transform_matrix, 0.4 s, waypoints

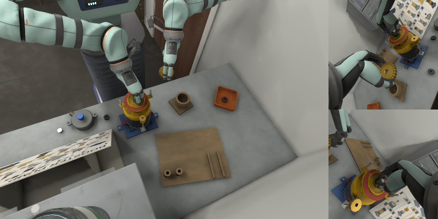R 490 -18 210, 2 0 -100, 99 15 2, 6, tips 12 27 104, 19 45 104, 5 48 104. L 429 122 221, 0 0 -100, -92 39 0, 48, tips 13 -8 104, 20 -68 106, 6 -68 105. Base. Camera 803 -100 760, -38 25 -89, 40 91 8
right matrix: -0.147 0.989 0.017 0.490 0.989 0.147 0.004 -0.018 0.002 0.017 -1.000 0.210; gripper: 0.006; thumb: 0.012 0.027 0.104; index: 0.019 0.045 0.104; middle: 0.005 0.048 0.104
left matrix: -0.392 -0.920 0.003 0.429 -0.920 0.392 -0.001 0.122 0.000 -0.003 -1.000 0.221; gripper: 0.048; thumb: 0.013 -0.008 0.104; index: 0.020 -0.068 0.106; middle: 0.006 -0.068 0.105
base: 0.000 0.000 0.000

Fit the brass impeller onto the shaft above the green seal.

right matrix: -0.151 0.988 0.001 0.489 0.988 0.151 -0.002 -0.022 -0.002 0.001 -1.000 0.240; gripper: 0.008; thumb: 0.012 0.026 0.104; index: 0.019 0.046 0.105; middle: 0.005 0.049 0.104
left matrix: -0.392 -0.920 0.002 0.432 -0.920 0.392 0.001 0.122 -0.002 -0.002 -1.000 0.221; gripper: 0.033; thumb: 0.014 -0.025 0.102; index: 0.019 -0.061 0.105; middle: 0.005 -0.060 0.103
